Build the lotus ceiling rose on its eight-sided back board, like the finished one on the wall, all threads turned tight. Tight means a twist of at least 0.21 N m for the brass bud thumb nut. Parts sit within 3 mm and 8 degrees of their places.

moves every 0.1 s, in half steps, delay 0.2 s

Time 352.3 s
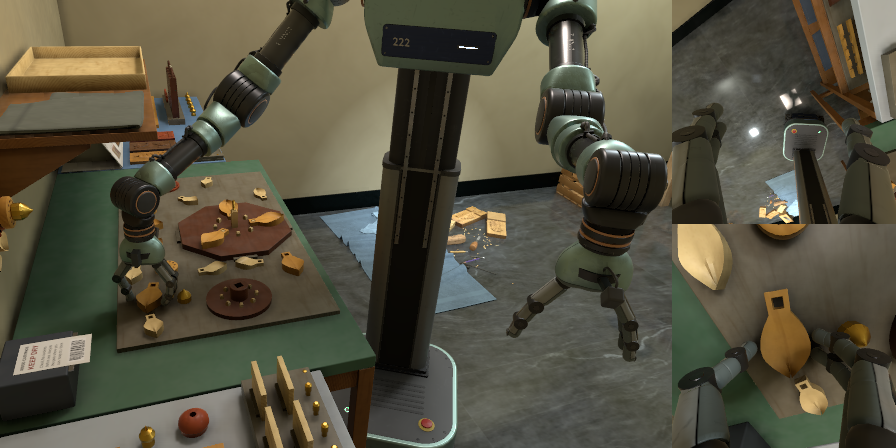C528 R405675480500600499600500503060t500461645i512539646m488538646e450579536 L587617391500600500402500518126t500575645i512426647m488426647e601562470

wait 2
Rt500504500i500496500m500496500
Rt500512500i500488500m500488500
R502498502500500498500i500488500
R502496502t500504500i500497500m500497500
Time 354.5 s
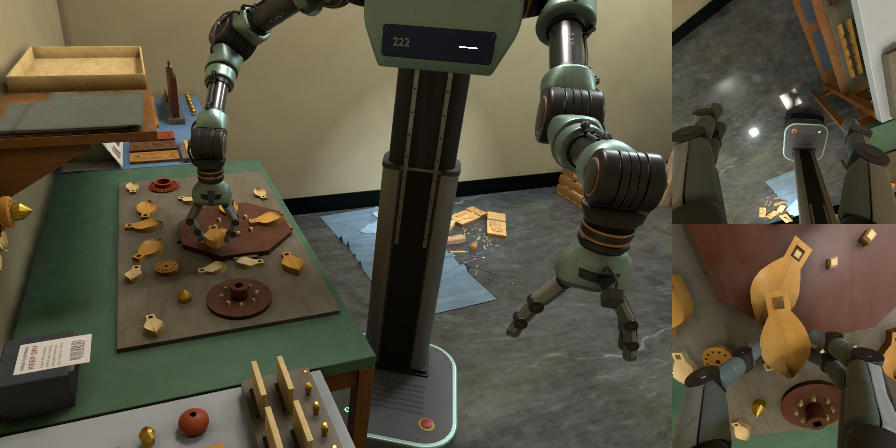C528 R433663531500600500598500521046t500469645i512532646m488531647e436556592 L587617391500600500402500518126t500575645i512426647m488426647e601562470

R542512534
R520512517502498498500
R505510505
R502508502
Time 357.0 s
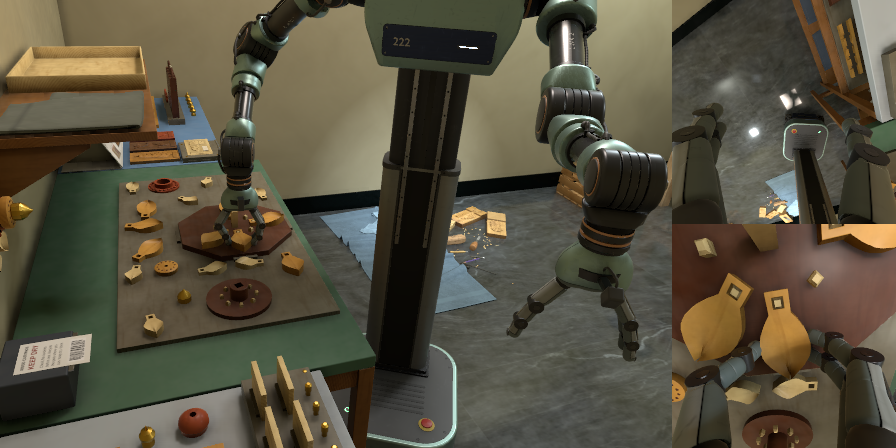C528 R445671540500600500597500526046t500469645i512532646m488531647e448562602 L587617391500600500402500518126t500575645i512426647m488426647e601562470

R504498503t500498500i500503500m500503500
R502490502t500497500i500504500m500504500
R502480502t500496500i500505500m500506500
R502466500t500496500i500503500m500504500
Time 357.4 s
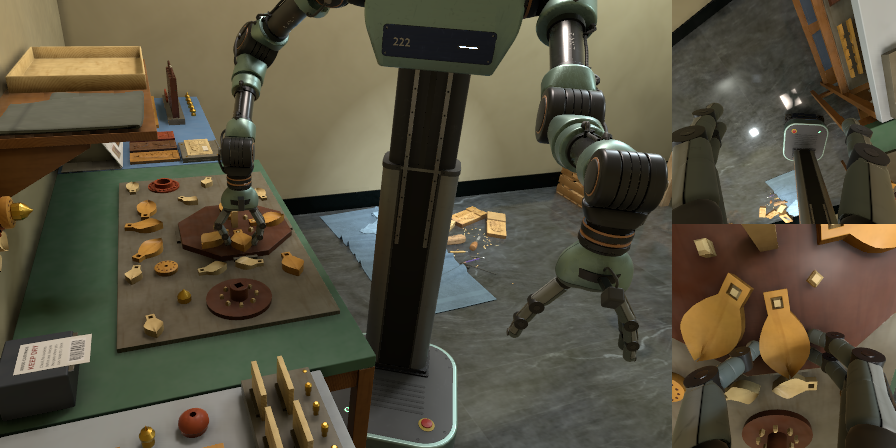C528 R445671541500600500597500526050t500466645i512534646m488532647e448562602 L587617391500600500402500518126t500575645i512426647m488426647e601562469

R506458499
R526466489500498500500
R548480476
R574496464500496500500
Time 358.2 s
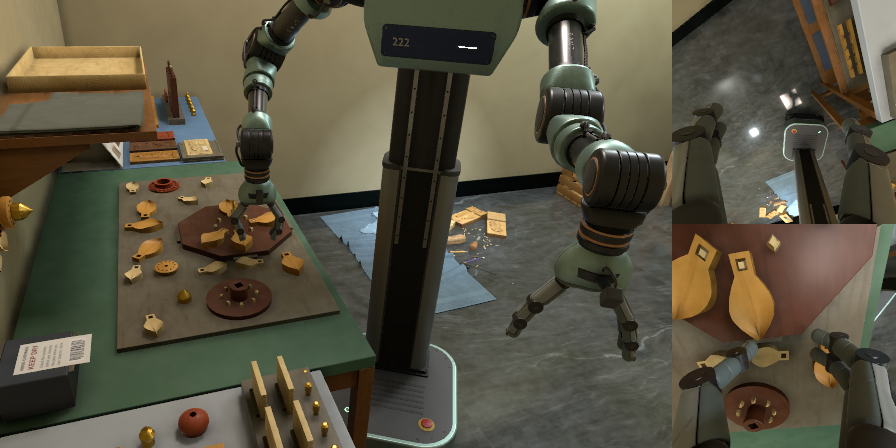C528 R460664533500600500596500529059t500462645i512537646m488537647e457569604 L586617391500600500402500518126t500575645i512426647m488426647e601562470

R565520469500496500500
R537518483500498500500
R515514496
R502508502
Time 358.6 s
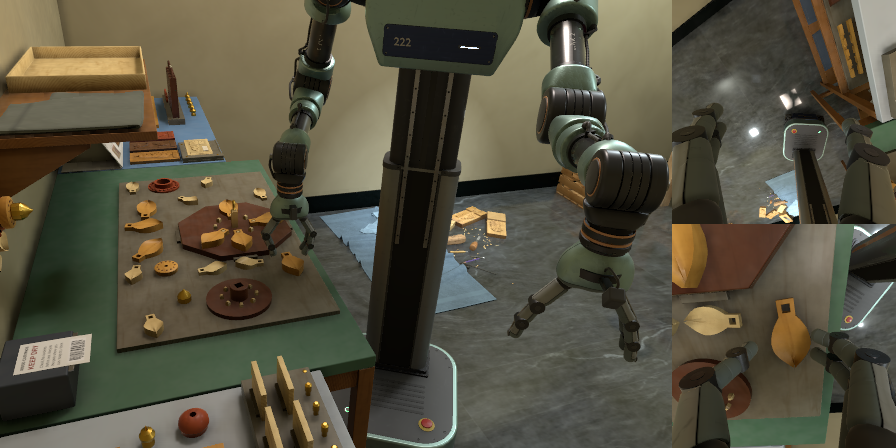C528 R478668523499600500594501533059t500462645i512538646m488537647e487585599 L587617391500600500402500518126t500575645i512426647m488426647e601562470

hold
hold
hold
R500504500t500499500i500501500m500501500
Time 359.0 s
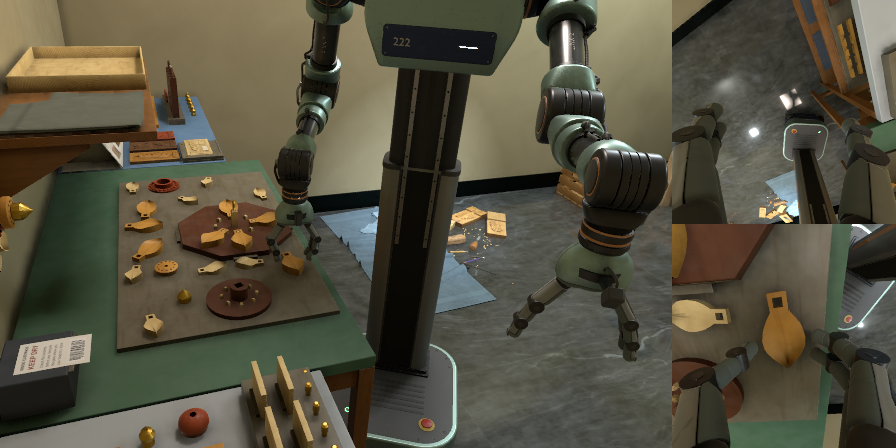C528 R480670522500600500594500533059t500462645i512538646m488537647e490586597 L587617391500600500402500518126t500575645i512426647m488426647e601562470

R498512500
R498518500500500498500
R500520500t500499500m500501500
R500518500
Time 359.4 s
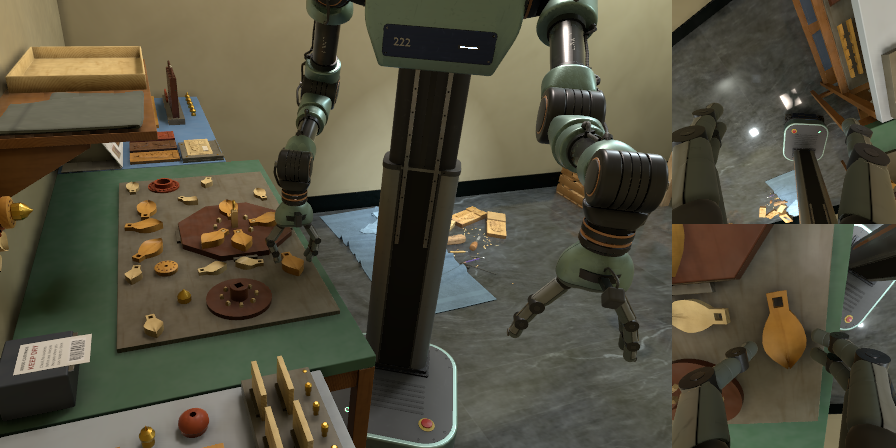C528 R480671522500600500594500533060t500461645i512538646m488538646e490586597 L587617391500600500402500518126t500575645i512426647m488426647e601562470

R500514502
hold
hold
hold
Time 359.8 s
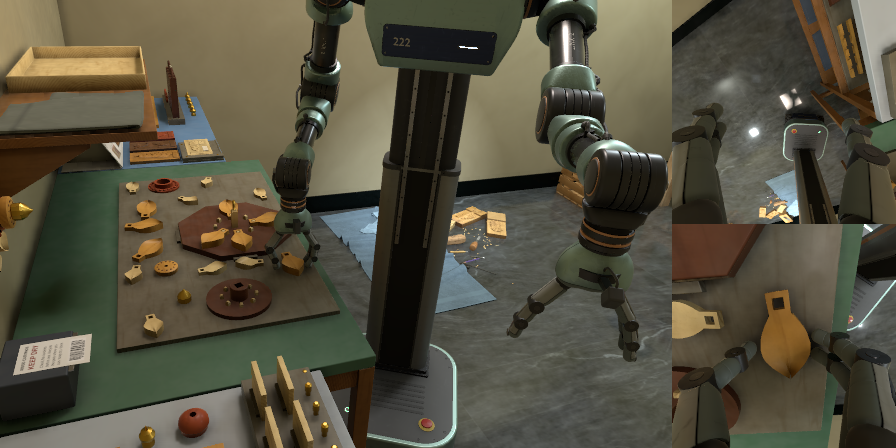C528 R480675522500600500594499533061t500461645i512538646m488538646e490587595 L587617391500600500402500518126t500575645i512426647m488426647e601562470

Rt500508500i500492500m500492500
R502498502500500502500t500512500i500488500m500488500
Rt500502500i500499500m500499500
Rt500505499i500497499m500497499
R500494502t500511497i500492498m500493498
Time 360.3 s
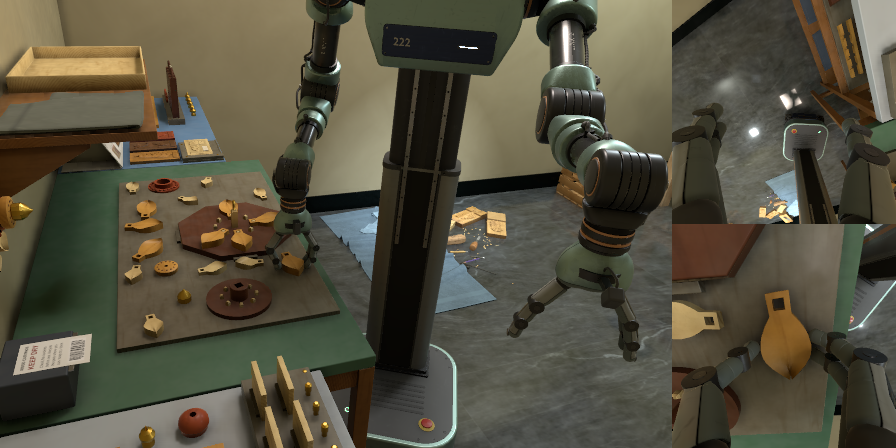C528 R480675522500600500594500533050t500466646i512533647m488533647e491587595 L587617391500600500402500518126t500575645i512426647m488426647e601562470

R500488502t500518495i500486497m500486497
R497478506500496500500
R492470517500490500500t500517495i500485497m500486497
R474470545500474500500t500517496
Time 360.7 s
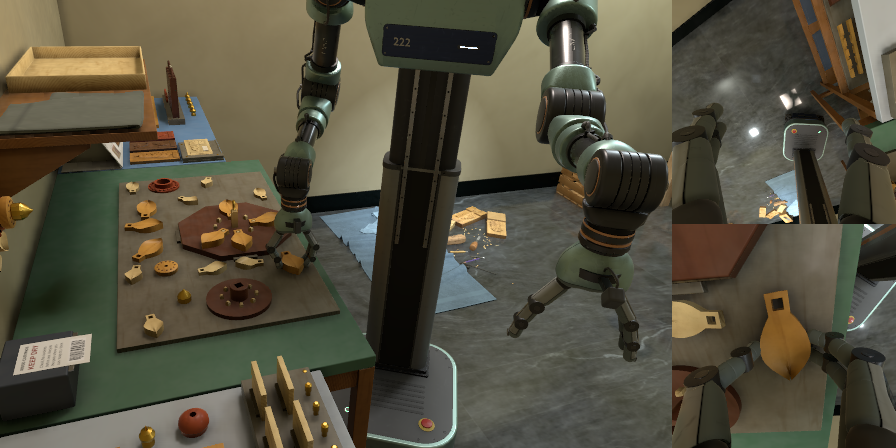C528 R480674522500600500594500533047t500468645i512532646m488532646e491587596 L587617391500600500402500518126t500575645i512426647m488426647e601562470

R454474572500454500500
R438480596500440500500
R431486603500434500500
R438490596500438500500
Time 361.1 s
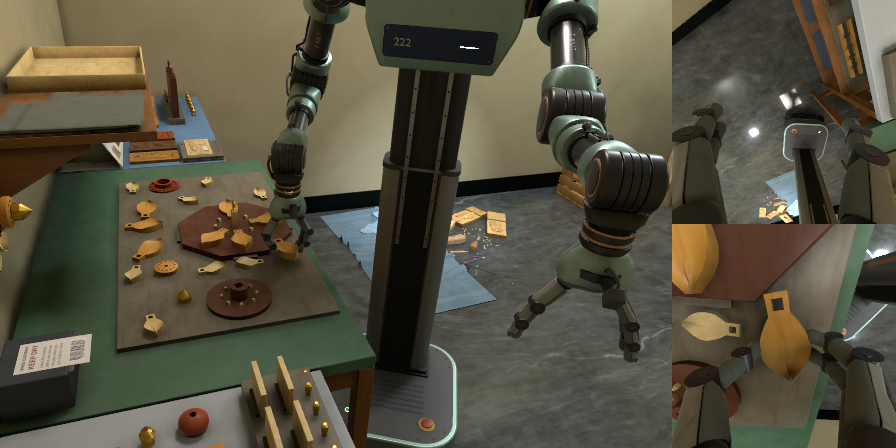C528 R474668531499600500586500551046t500468645i512532646m488531646e479579604 L587617391500600500402500518126t500575645i512426647m488426647e601562470

R450494580500448500500
R471498548500468500500
R487500522500486500500
R497502508
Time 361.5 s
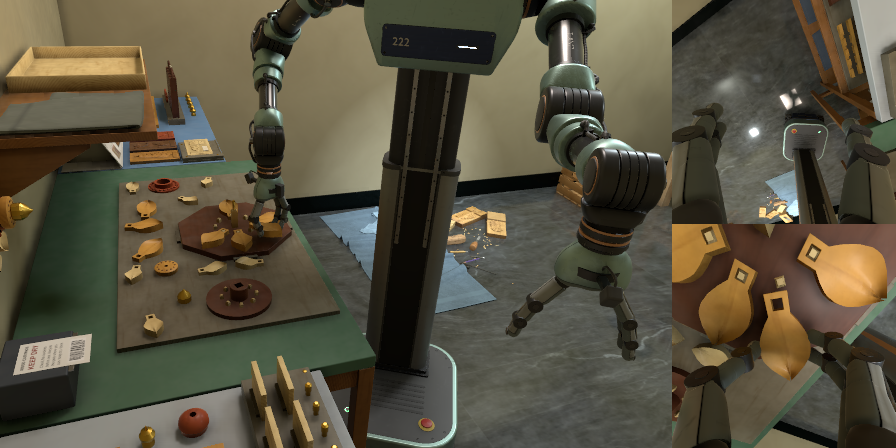C528 R461666551500600500555500583046t500468645i512532646m488531646e455558612 L586617391500600500402500518126t500575645i512426647m488426647e601561469

R502504502
hold
hold
hold
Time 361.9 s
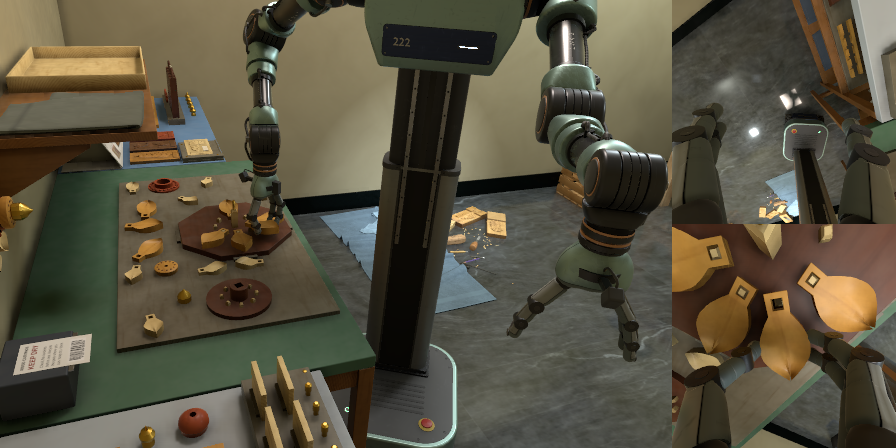C528 R459667553500600500550500587046t500468645i512532646m488531646e452555612 L587617391500600500402500518126t500575645i512426647m488426647e601561469

R500500502
R499502504
R502504502
R502506502
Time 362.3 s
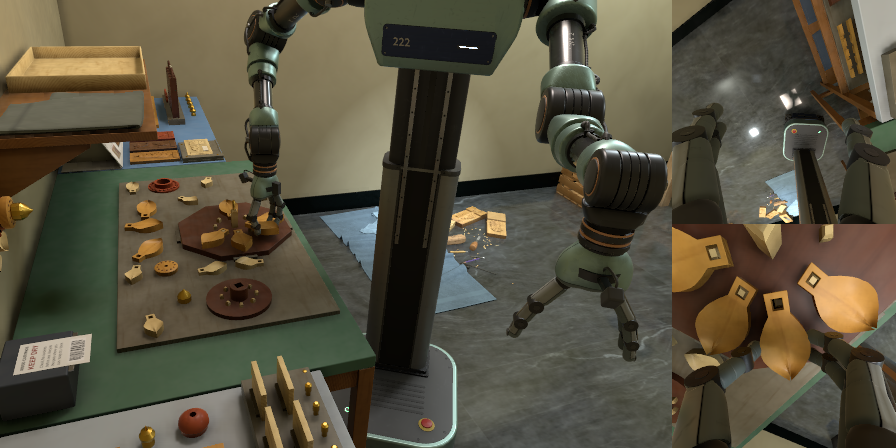C528 R459668553500600500550500587046t500468645i512532646m488531646e453556612 L587617391500600500402500518126t500575645i512426647m488426647e601561469

R502508502
R502510502
R502510500
R502510500
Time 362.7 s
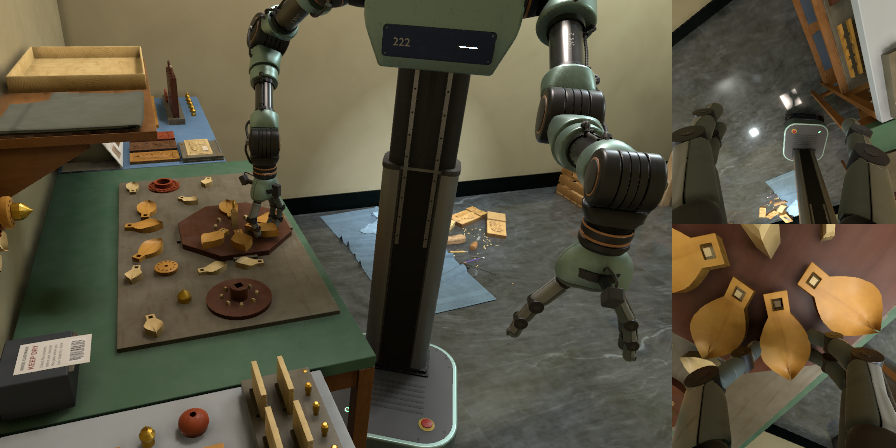C528 R459669554500600500550500587046t500468645i512532646m488531646e454557612 L587617391500600500402500518126t500575645i512426647m488426647e601561469

R502508500
hold
hold
hold
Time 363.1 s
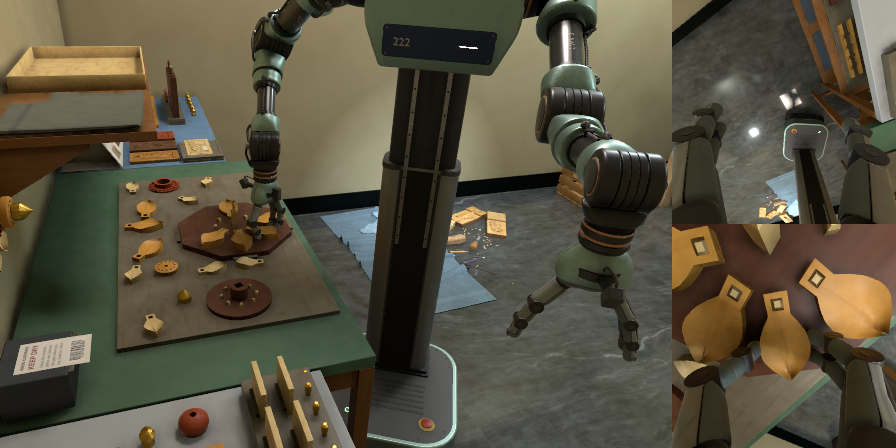C528 R459671554500600500550500587046t500468645i512532646m488531646e457559613 L587617391500600500402500518126t500575645i512426647m488426647e601561469

hold
R500500502500502500500t500511498i500492499m500492499
Rt500502500i500498500m500499500
Rt500499500i500501500m500501500
R501498504t500498500i500503500m500502500
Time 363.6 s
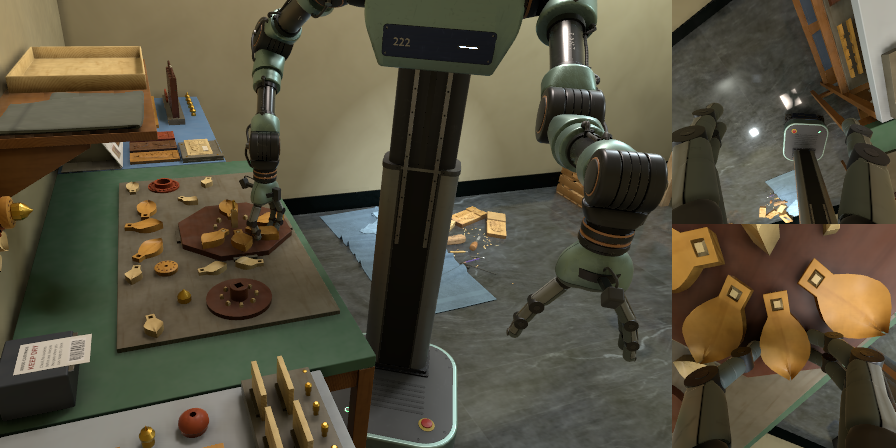C528 R459671553500600500551500586047t500468645i512532646m488531646e457560612 L587617391500600500402500518126t500575645i512426647m488426647e601561469

R501494504t500497500i500504500m500503500
R502484502t500497500i500504500m500504500
R500470500t500497500
R500460498500504500500
R496458485500520500500t500498500
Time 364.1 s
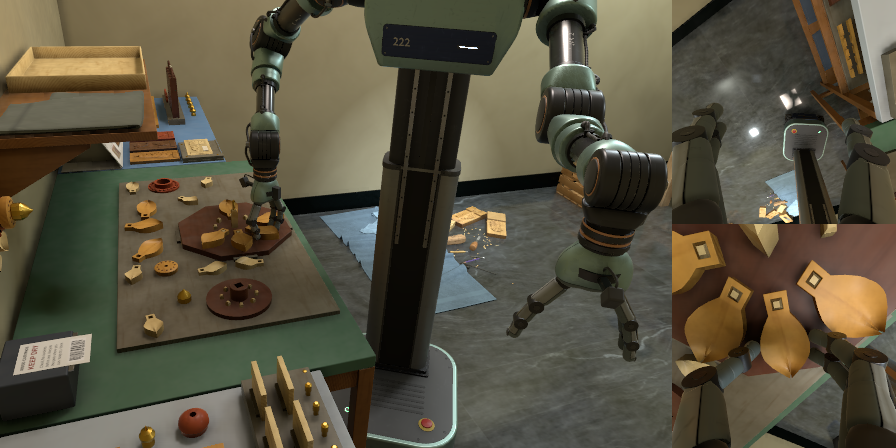C528 R459670554500600500551500586054t500464645i512536646m488535646e456558613 L587617391500600500402500518126t500575645i512426647m488426647e601561469

R490460468500542500500
R482462443500572500500
R473464417500594500500
R467464401500598500500
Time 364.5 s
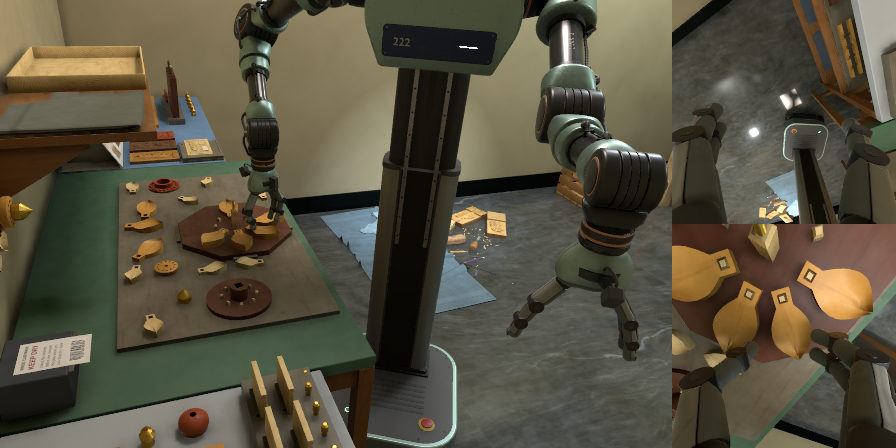C528 R458662550500600500564500577058t500462645i512537646m488537646e445551609 L587617391500600500402500518126t500575645i512426647m488426647e601561469

R465462392500592500500
R465460392500572500500
R466460396500552500500
R475464420500530502500
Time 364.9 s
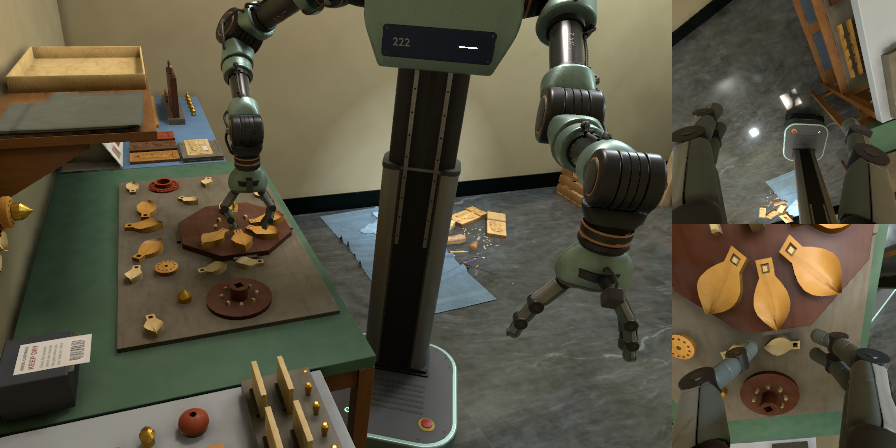C528 R451654529500600501598500519058t500462645i512537646m488537646e438555597 L587617391500600500402500518126t500575645i512426647m488426647e601561469

R487470452500512502500
R495476479498504500500
R499484496
R502492502
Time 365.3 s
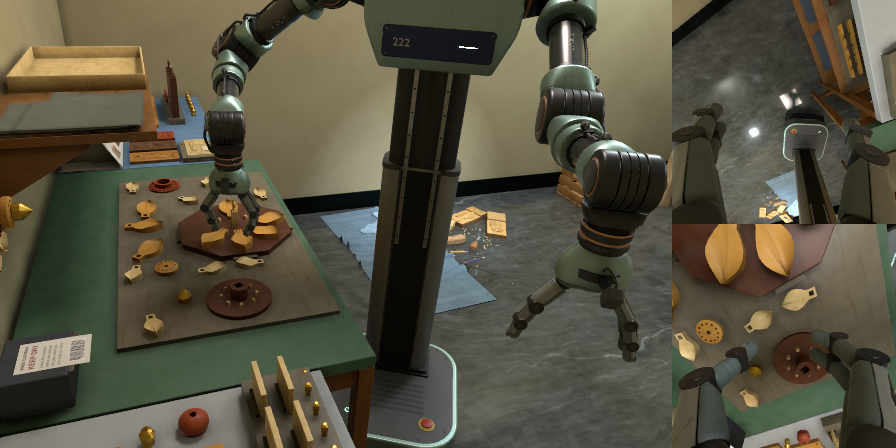C528 R445647512500600501600500493058t500462645i512537646m488537646e438563587 L587617391500600500402500518126t500575645i512426647m488426647e601562470

hold
hold
hold
B498499497
